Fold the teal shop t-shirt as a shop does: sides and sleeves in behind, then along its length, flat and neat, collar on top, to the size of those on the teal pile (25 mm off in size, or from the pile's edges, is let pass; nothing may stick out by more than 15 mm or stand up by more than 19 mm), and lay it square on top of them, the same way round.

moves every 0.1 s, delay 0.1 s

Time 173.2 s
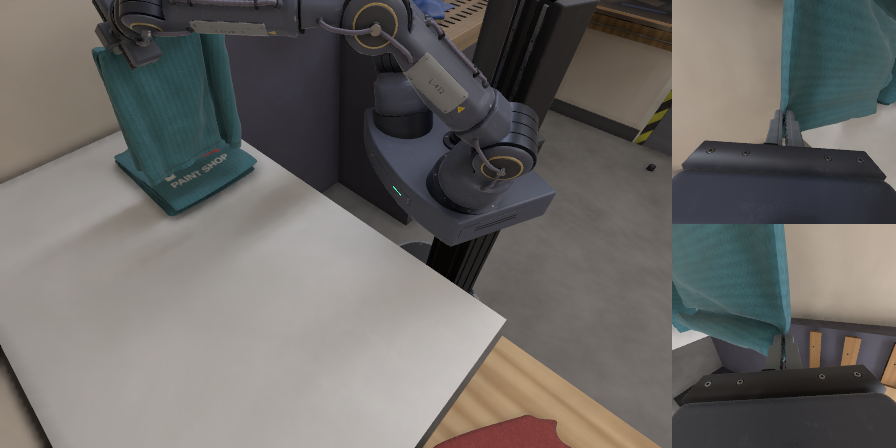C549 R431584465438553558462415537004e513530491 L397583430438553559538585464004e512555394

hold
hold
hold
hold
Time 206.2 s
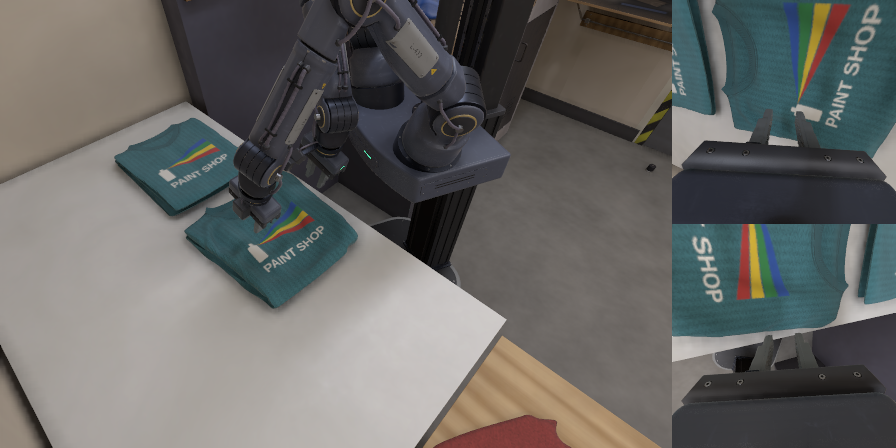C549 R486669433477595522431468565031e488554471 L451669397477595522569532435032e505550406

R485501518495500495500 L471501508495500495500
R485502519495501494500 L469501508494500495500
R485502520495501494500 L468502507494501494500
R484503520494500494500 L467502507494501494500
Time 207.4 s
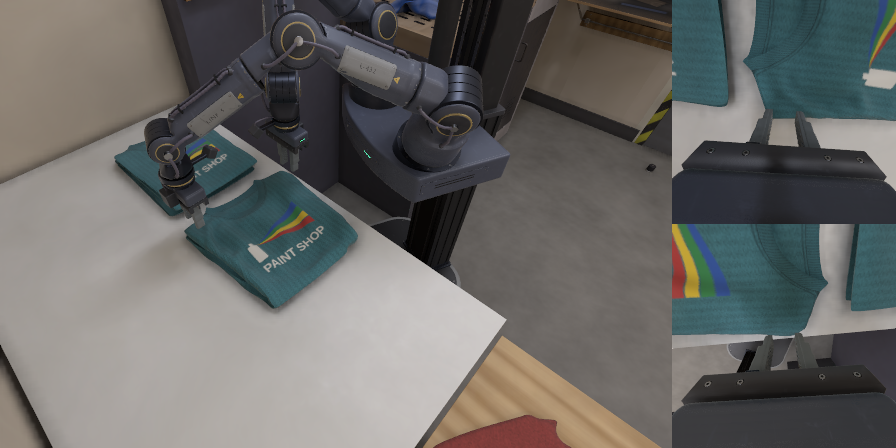C549 R467676455498600502427497569031e468552498 L415676404498600502572503431032e482579428

R494509508499500498500 L490509502499500499500
R496508506 L492508501499500500500
R499505503 L496504501
hold
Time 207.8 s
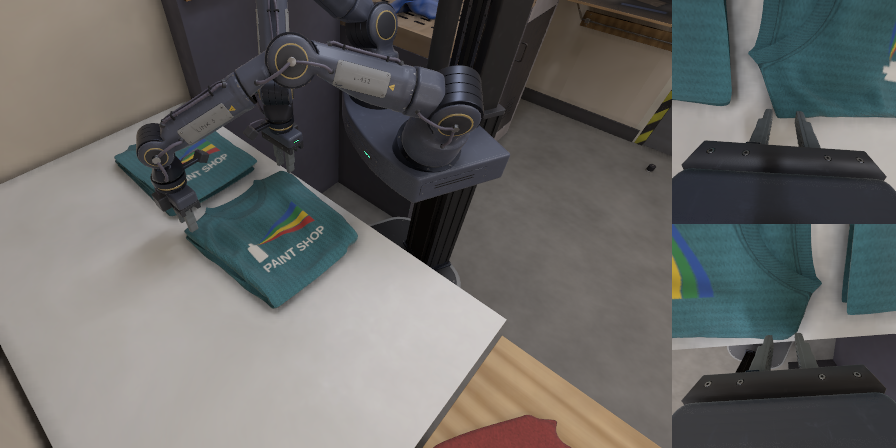C549 R464680458500600501427500569031e464555500 L410680405500600500572500431032e479588428

R501499500
hold
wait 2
R501499499499500500500 L502499499
hold
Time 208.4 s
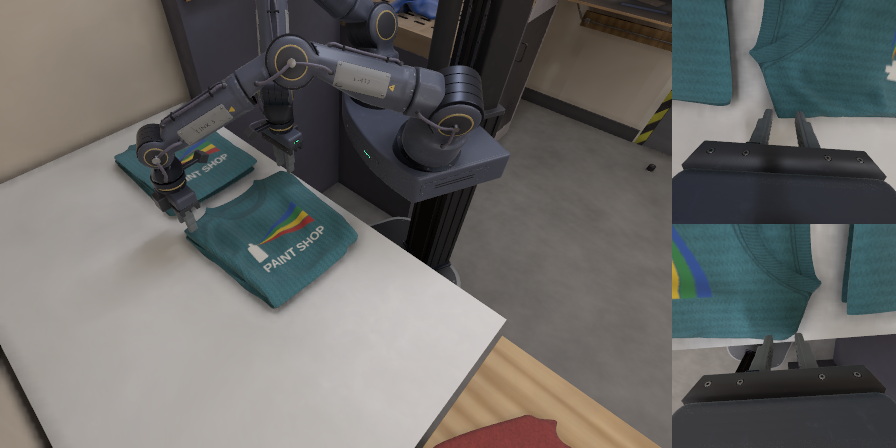C549 R464680458500600500427500569031e464555500 L410680405500600500572500431032e478589428

hold
L501499500
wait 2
R505504499 L503504498
R508509499501501500500 L505509496500499499500
R509513499 L506512495
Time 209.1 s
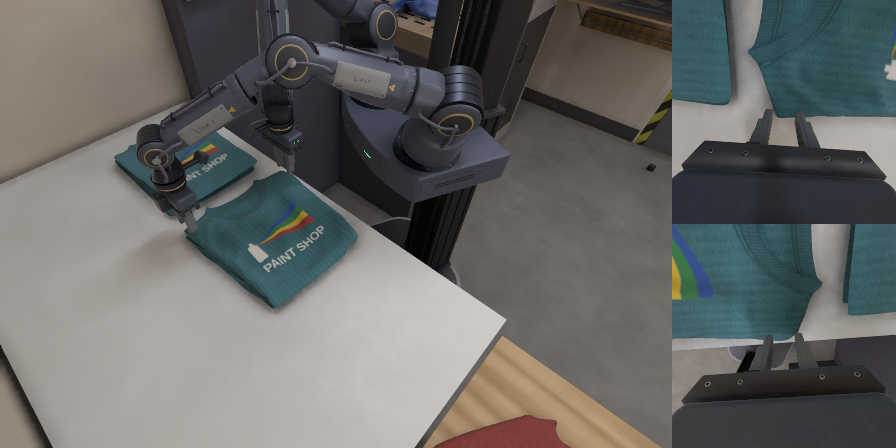C549 R465680458500600500427500569031e464555499 L410680404500600500572500431032e478589427

R508513499e497509488 L505513495500500500500
R505511500 L503511498
R503509501 L502509500
hold
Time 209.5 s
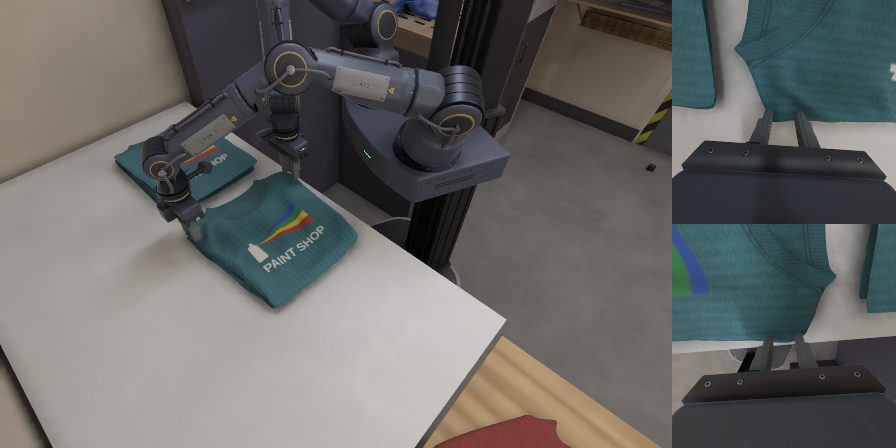C549 R468686457500600501428500569031e464558494 L412686402500600500573500431032e478591426

R501501500 L501501500
hold
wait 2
R501501501 L501500500
L501501500
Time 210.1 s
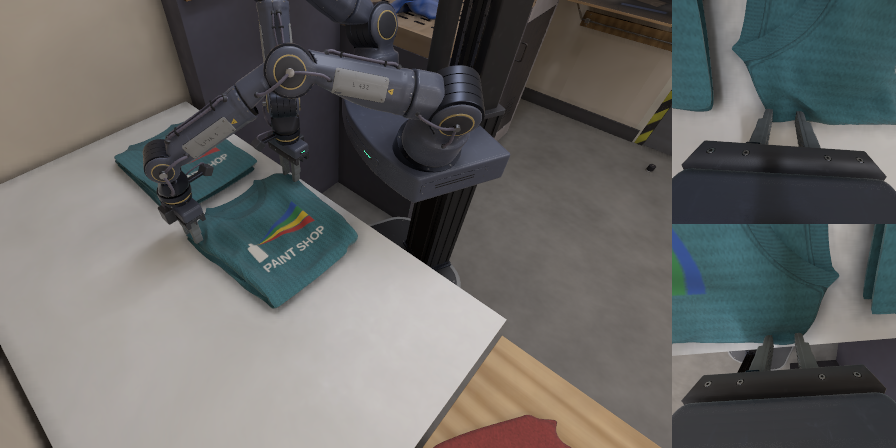C549 R468687457500600501428500569031e464559493 L412687402500600500573500431032e478592426

R501502500 L501503501
R501502500 L501503501
R500502500 L501502500
R500502500 L501501500
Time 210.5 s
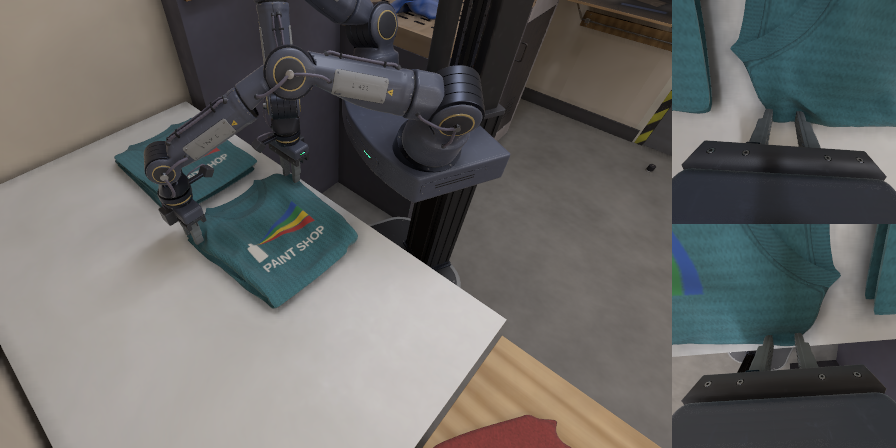C549 R468688457500600501428500569031e463560492 L412688402500600500573500431032e477593426

R501502500 L501501500
R501502500 L501501500
R501502500 L501501500
R501502500 L501502500
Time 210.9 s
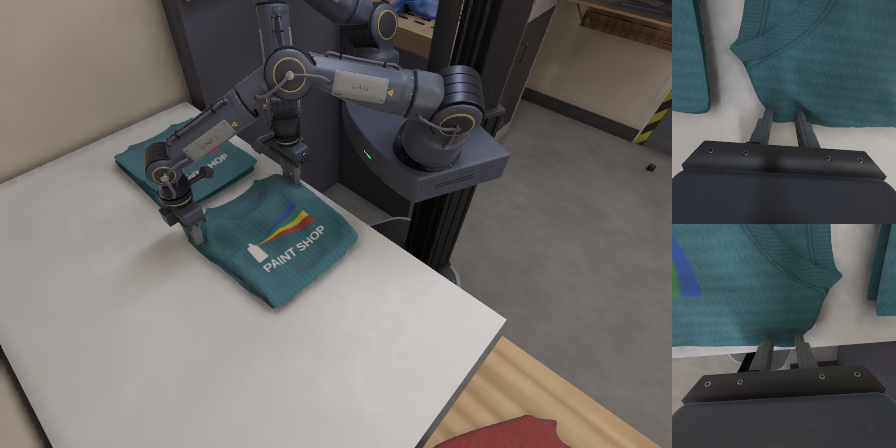C549 R468689457500600501428500569031e463560492 L412689402500600500573500431032e477593426

R501502501
R501502501
R501502501
L501502500
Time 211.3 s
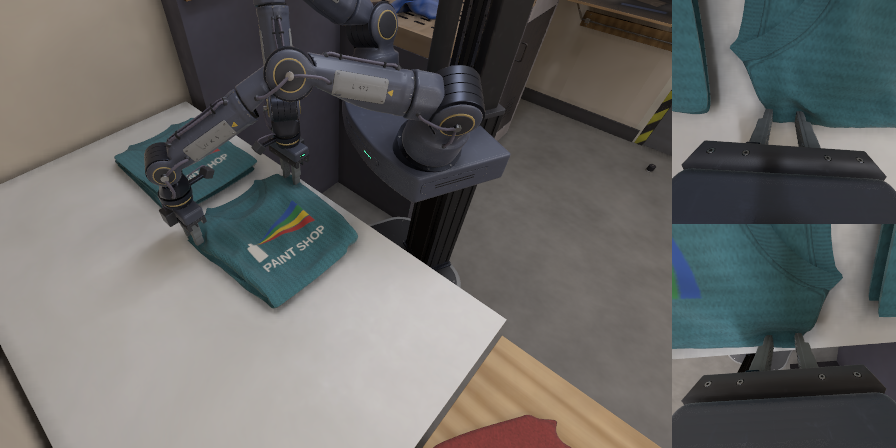C549 R468690457500600500428500569031e463561491 L412689402500600500573500431032e477594426

hold
hold
R501502501500500500497 L501502500500500500495
hold
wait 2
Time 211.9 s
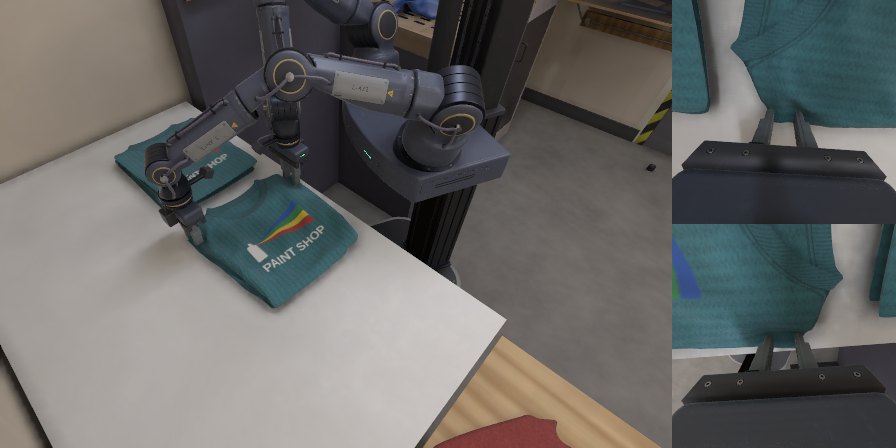C549 R468690457500600500428500569031e463561491 L412689402501600500573499431028e477594426

hold
hold
R501502501501500500497 L501502501500500500497
hold
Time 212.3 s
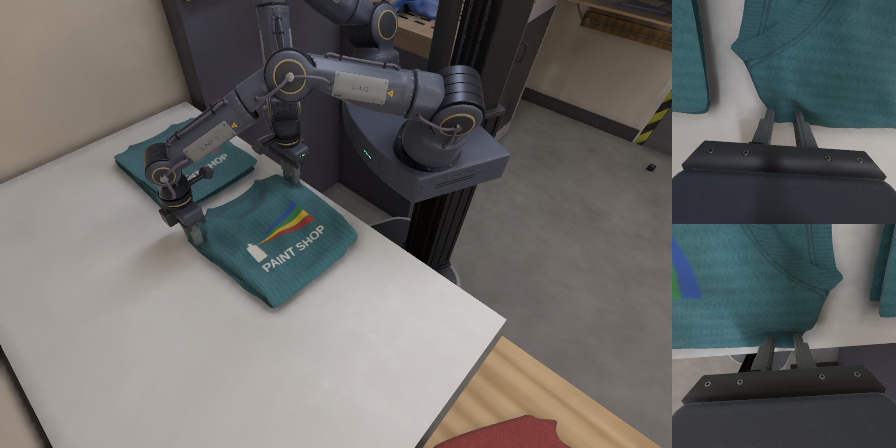C549 R468690457500600500428500569025e463561491 L412689402501600500573499431026e477594426

R500501501500500500496 L501502501500500500496
hold
R501502501500500500497 L502502501500500500496
R501502501
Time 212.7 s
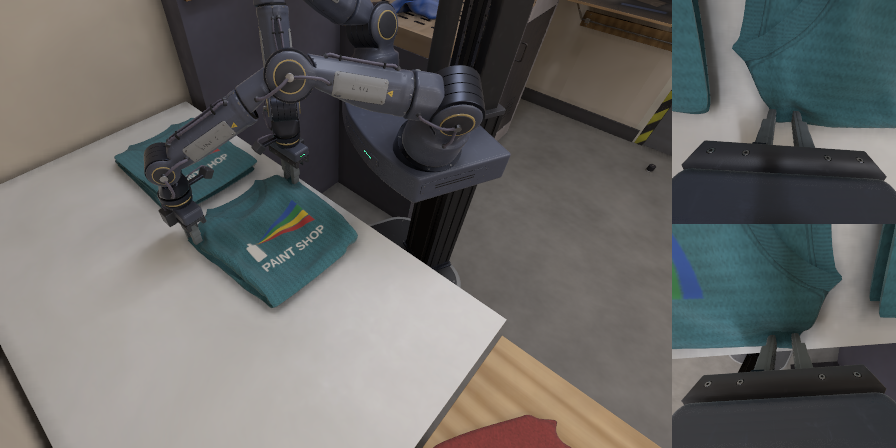C549 R468690457500600500428501569020e463561491 L412689402501600500573499431019e477594426

R501502501501500501496 L502502500500500500496
hold
R501502501500500500496 L502502501501500500496
R500502501
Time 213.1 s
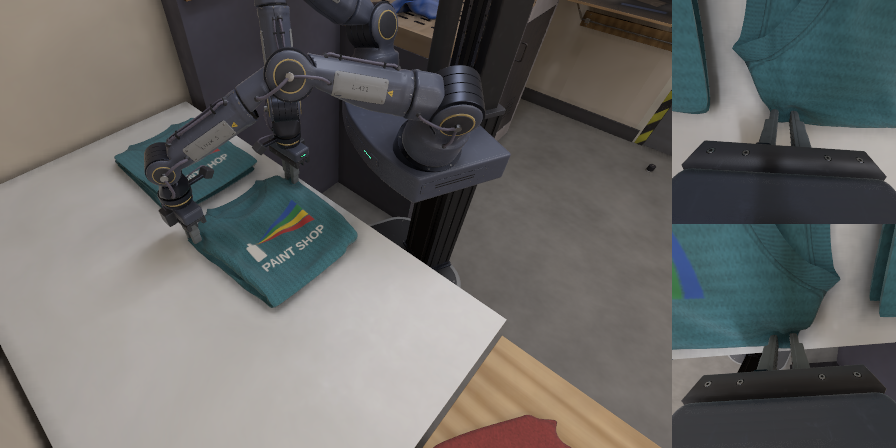C549 R468690457500600500428500569014e463561491 L412689402501600500573499431013e477594426

R500502501500500500496 L501503500500500500497
hold
R501502501501500500496 L502502500500500500497
hold
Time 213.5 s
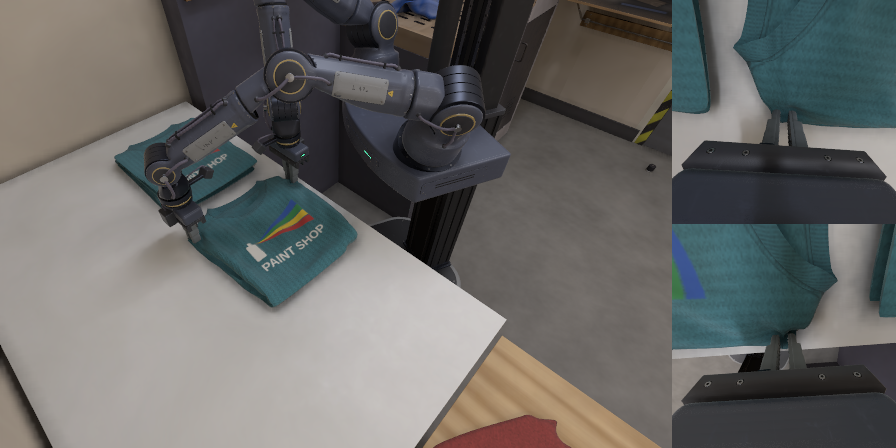C549 R468690457500600500428500569007e463561491 L412689402500600500573500431006e477594425

L502502501500500500495
hold
hold
L502503500
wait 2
L502502501
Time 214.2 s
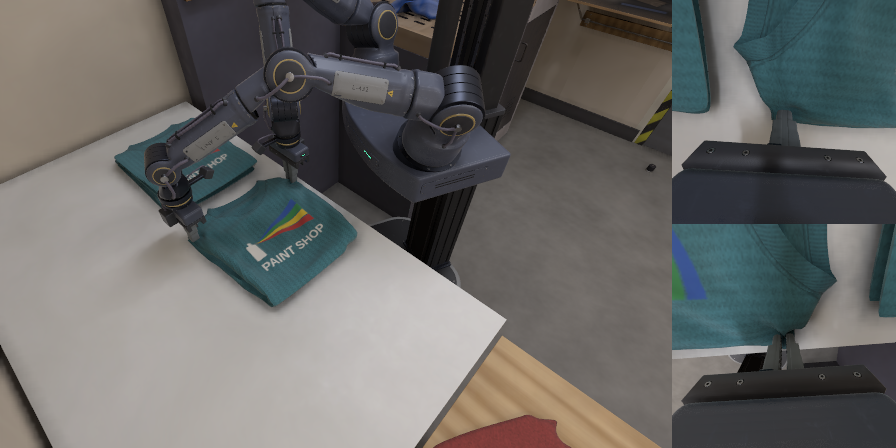C549 R468690457500600500428500569007e463561491 L412689402500600500573500431000e477594425

hold
hold
hold
L502503500
hold
hold
hold
L502502501
hold
hold
L502503500
hold
hold
hold
hold
hold
L502502501
hold
hold
L502503500
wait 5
L502502501
hold
hold
hold
L502503500
hold
hold
L502502501
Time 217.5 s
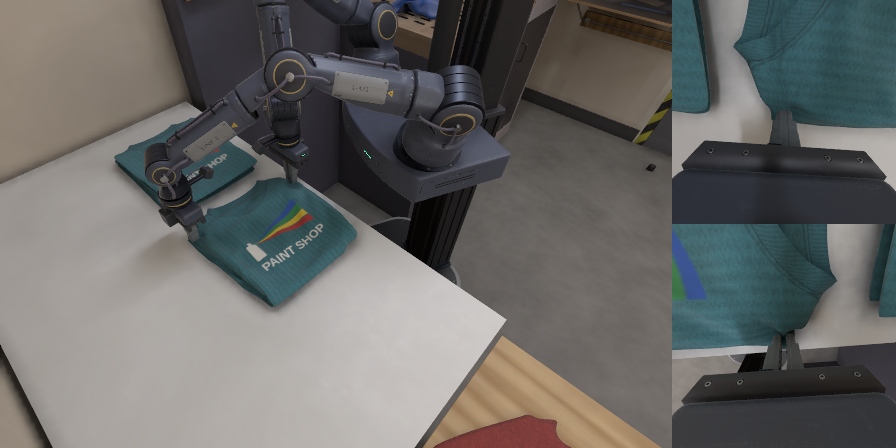C549 R468690457500600500428500569007e463561491 L412689402500600500573500431000e477594425

hold
hold
hold
hold
hold
L502503500
hold
hold
L502502501
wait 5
L503496500
L504489500500501500525
R501501501 L504488499
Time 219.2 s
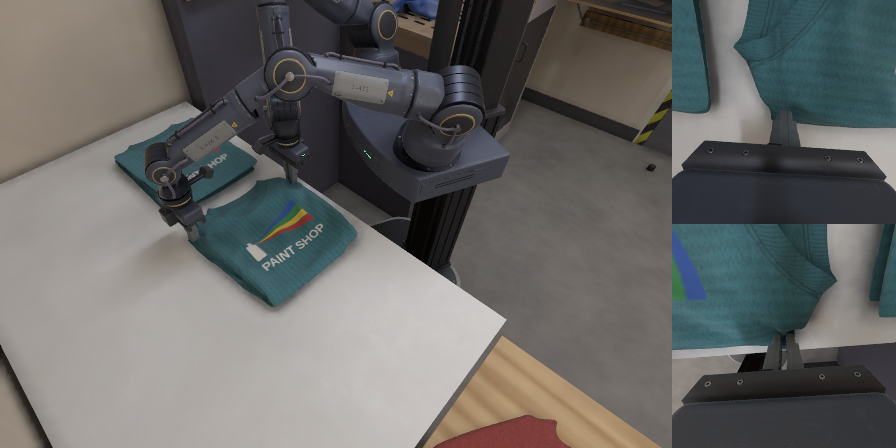C549 R468690457500600500428500569007e463561491 L412689402500600500573500431000e477593426

L504490497500500500540
L504495497500500500540
L504498497500500500540
L503501499500500500529
